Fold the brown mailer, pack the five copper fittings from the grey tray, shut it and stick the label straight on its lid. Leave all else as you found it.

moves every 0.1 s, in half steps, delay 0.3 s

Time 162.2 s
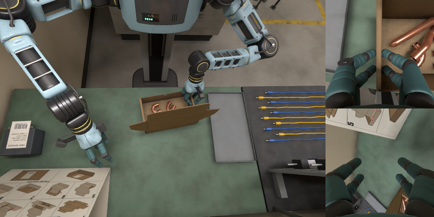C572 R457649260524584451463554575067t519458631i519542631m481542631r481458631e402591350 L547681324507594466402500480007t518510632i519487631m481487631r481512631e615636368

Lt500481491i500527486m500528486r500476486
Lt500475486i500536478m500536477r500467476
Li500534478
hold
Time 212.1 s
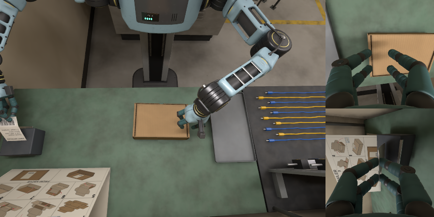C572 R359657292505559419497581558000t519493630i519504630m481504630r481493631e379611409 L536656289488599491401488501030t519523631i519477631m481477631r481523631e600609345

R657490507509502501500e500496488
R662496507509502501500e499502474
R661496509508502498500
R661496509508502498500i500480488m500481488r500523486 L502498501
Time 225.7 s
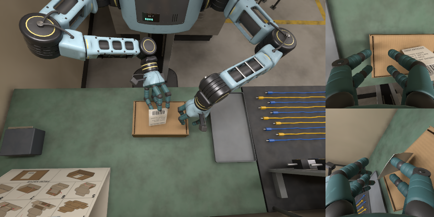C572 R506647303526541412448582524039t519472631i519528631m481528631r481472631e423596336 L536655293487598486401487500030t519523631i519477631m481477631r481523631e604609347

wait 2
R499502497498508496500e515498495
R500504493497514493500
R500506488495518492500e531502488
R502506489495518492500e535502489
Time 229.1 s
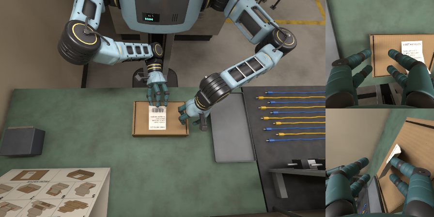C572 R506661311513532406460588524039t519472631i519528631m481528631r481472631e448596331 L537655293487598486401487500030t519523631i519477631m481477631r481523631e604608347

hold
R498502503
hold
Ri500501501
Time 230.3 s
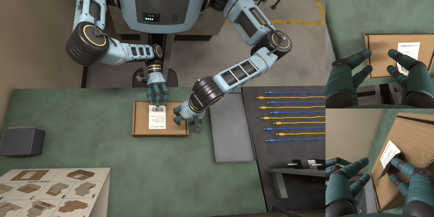C572 R506666313513534407460588527040t519472631i519529631m481528631r481472631e453597331 L531657293489599490401489500030t519523631i519477631m481477631r481523631e599609345

R499500502509500501500 L423536507503500490500
R498498499509500501500i500499500 L427538509501500491500
R498500499510500499500 L436546513500500493500
R498500499510500499500 L451550512499500495500
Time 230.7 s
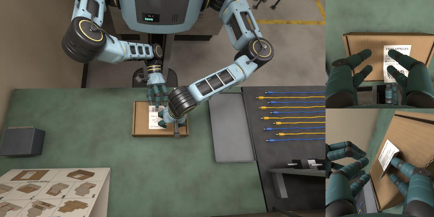C572 R506667312513540409460586532040t519472631i519528631m481528631r481472631e452593332 L517664292495600496400495499030t519523631i519477631m481477631r481523631e584610338

R500500500512500500500 L470546510
R500498500509500501500i500501500 L487534506
R502498501507500500500 L498520503
Ri500500499
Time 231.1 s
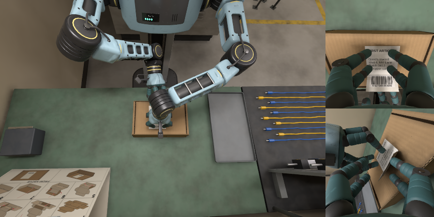C572 R506667312513545412460584537038t519472631i519527631m481528631r481472631e449592332 L506673293500600497400500499030t519523631i519477631m481477631r481523631e572613336

Ri500498499
Ri500497499
Ri500496499
hold
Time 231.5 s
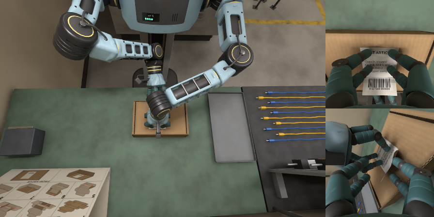C572 R506667312513549414461582541042t519472631i519531632m481528631r481472631e447591332 L505675294500600497400500499030t519523631i519477631m481477631r481523631e570615336

R498498508509500501500i500495499 Lr500501501
R498498515519500500500
R499498521526500499500i500495499
R499496525528500501500i500494498
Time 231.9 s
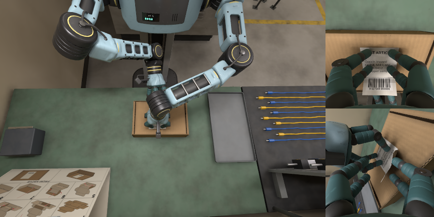C572 R506667312513549414461582541042t519472631i519530631m481528631r481472631e447591332 L505675294500600497400500499030t519523631i519477631m481477631r481523631e570615336

R498494529525500501500i500493498
R498494534521500501500e485484505 Li500499500
R499496532516500500500i500499500 Lr500501501
R500496531512500500500i500502501 Lm500499501
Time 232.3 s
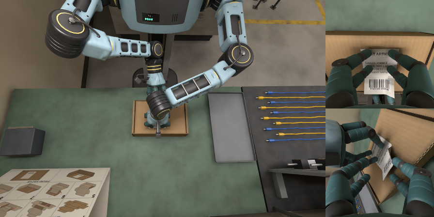C572 R506667316513563423461574554038t519472631i519527631m481528631r481472631e441589333 L505675294500600497400500499029t519523631i519477631m481478631r481523631e570615336

R500496523507500500500i500503501
hold
Lm500498500
hold
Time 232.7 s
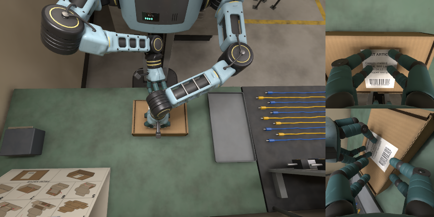C572 R505667321513569428461570560038t519472631i519526631m481528631r481472631e440587333 L505675294500600497400500499030t519523631i519477631m481478631r481523631e570615336

Lr500502501
Lm500498501
hold
R501500498
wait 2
R502500501 Li500501500
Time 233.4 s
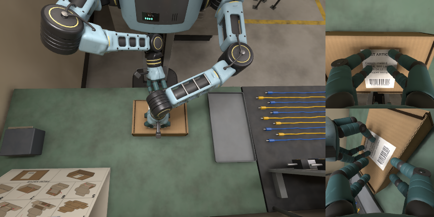C572 R505667322513569429461569560039t519472631i519528631m481528631r481472631e440587333 L505675294500600497400500499030t519523631i519477631m481477631r481523631e570615336

hold
Lm500497501
hold
R495494504 L502510501500500500500r500503502
R484484511 L502510501504500500500i500500501
R476472516502504504500 L503510499507500500500
R471468520505510510500 L503512499510500499500
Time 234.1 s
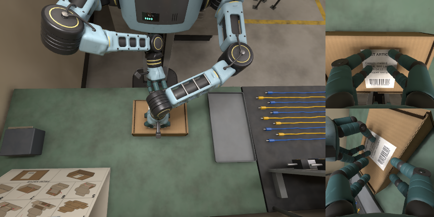C572 R505667322513569429461569560039t519472631i519528631m481528631r481472631e440588333 L505675294500600497400500499029t519523631i519477631m481477631r481523631e570615336

R458466514512524512500 L501500503505500499500i500499501m500498501
R435466503520542505500 L500476507496500500500m500501500
R414466492529556499500e417484524 L499462521491500499500r500502500
R401464489533558492500e397492538 L499460544491500499500m500502499r500499499
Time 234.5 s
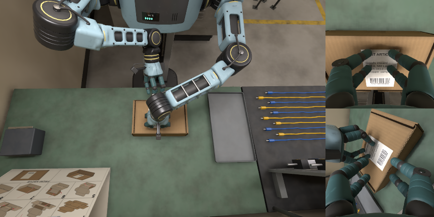C572 R501662325509571430461567563039t519472631i519528631m481528631r481472631e437585335 L505675294500600501400500499029t519523631i519478631m481475632r481523632e569615336

R399464490535548489500e376498553 L498478562496500500500i500500499
R397464484534534486500 L499494567
R398466480531518484500 L501512557r500499499
R396468474524506484500 L499530539
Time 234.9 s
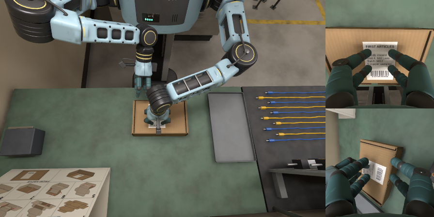C572 R485656323490582444485554583039t519472631i519528631m481528631r481472631e425582339 L505670298500600496400500499030t519523631i519477632m481476631r481525632e572613336

R397468473515498483500 L501536522
R399468474506494487500 L501532510
R418474481500496493500 L501522505
R454486491498498496500
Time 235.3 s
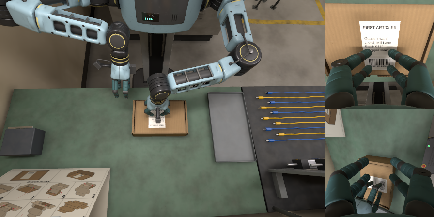C572 R467650320494592461499539592039t519472631i519528631m481528631r481472631e399586354 L505673307500600496400500499030t519523631i519477631m481477631r481523631e576614337

R485494498
hold
hold
hold
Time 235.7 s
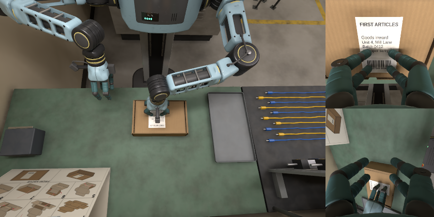C572 R454646317501592462499538592039t519472631i519528631m481528631r481472631e386594371 L504675308500600496400500499030t519523631i519477631m481476631r481522631e576616337

Lm500500501r500501501
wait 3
L511468502t500505501i500495501m500494501r500507501
L522434499496500502500t500505500i500495500m500493500r500508500
R503498502 L549418497494500506500m500495500r500505500
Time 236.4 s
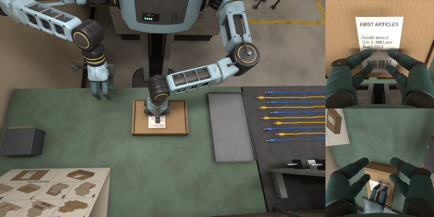C572 R454646316501592461499539592039t519472631i519528631m481528631r481472631e385594372 L505675308500600497400500499030t519523631i519477631m481477631r481523631e576616337

L576428495495500509500r500501500
L596440493494500510500i500499500r500499500
L601444491495500511500
L604448491494502510500
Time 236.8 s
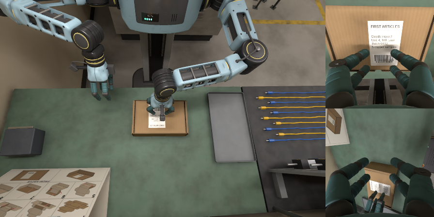C572 R454646316501592462499538592039t519472631i519528631m481528631r481472631e385594372 L510665307498600494400498499039t519528631i519473631m481471631r481529631e581612337

L601448491494502510500
L601448491494502510500
L596450493494500510500
L569466495496500507500
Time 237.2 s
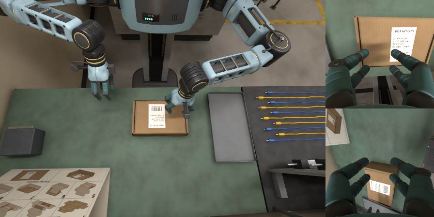C572 R454646316501592462499538592039t519472631i519528631m481528631r481472631e385594372 L527655305491599490400491500040t519528631i519472631m481471631r481528631e598608344

hold
hold
hold
hold
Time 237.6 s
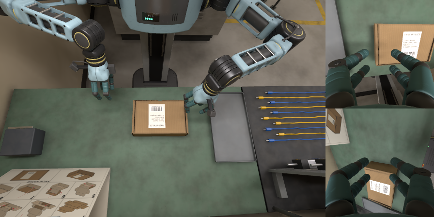C572 R454646316501592461499539592039t519472631i519528631m481528631r481472631e385594372 L542648303485598486401484500040t519528631i519472631m481471631r481528631e612607354

hold
hold
hold
hold
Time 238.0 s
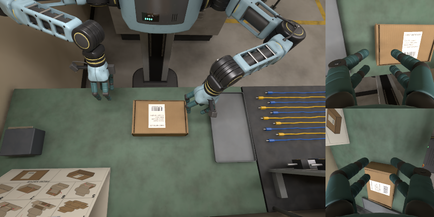C572 R454646316500592462499538592039t519472631i519528631m481528631r481472631e385594372 L542648303485598487401485500040t519528631i519472631m481471631r481528631e612607354

hold
hold
hold
hold
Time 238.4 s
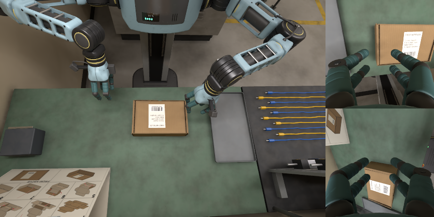C572 R454646316500592461499539592039t519472631i519528631m481528631r481472631e385594372 L542648303485598487401485500040t519528631i519472631m481471631r481528631e612607354

hold
hold
hold
hold
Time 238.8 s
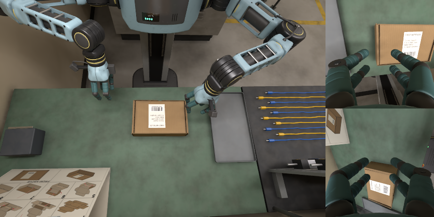C572 R454646316500592461499539592039t519472631i519528631m481528631r481472631e385594372 L542648303485598487401485500040t519528631i519472631m481471631r481528631e612607354

done
